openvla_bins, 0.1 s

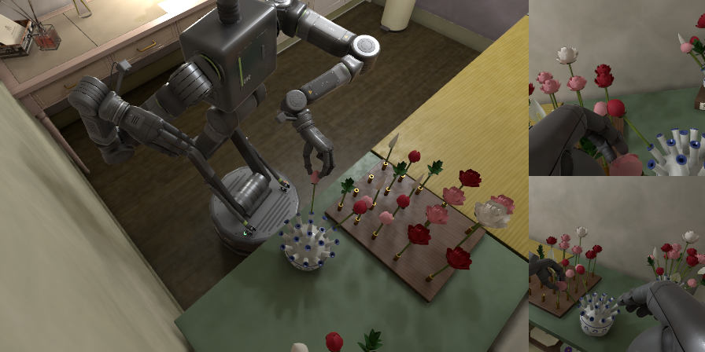R -232 -105 888, 50 30 81, 72 38 -58, 96, tips 15 -12 123, 21 106 124, 4 106 125, -13 107 122, -28 104 102. L 159 -11 1031, -3 93 36, -82 -23 52, 23, tips 14 -27 124, 24 -65 125, 6 -65 124, -10 -43 56, -22 -42 51. Base. Camera 1092, -3 -55 -83

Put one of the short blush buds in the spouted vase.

128 128 128 128 128 128 255 128 128 128 128 128 128 128 128 128 128 128 128 128 128 128 127 132 130 128 128 128 21 128 128 128 128 128 128 128 128 128 128 128 128 128 128 128 128 128 128
